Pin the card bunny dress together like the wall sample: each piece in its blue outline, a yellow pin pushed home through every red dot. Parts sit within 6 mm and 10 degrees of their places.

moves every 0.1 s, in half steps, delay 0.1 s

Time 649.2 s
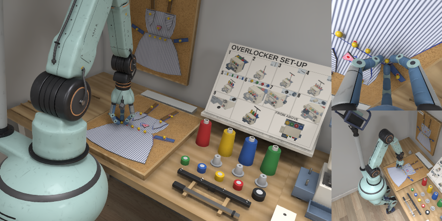C530 R466663509500600500409500541018t500483647i515508647m485509647e456520477

R500504500
R500504500
R500504500
R500504500
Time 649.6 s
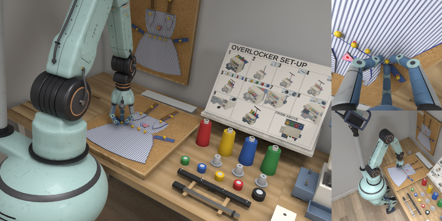C530 R466664509500600500409500541018t500483647i515508647m485509647e456520477

R500500500
hold
hold
hold
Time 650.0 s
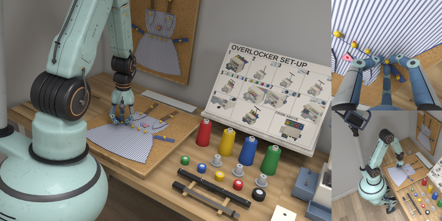C530 R466664509500600500409500541018t500483647i515508647m485509647e456520477

hold
hold
hold
hold
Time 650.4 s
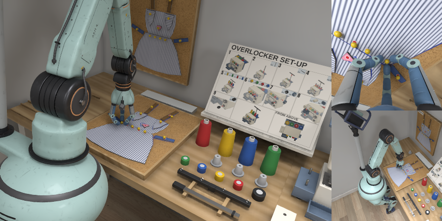C530 R466664509500600500409500541018t500483647i515508647m485509647e456520477

hold
R500500500500510500500
R501500498500520500500
hold
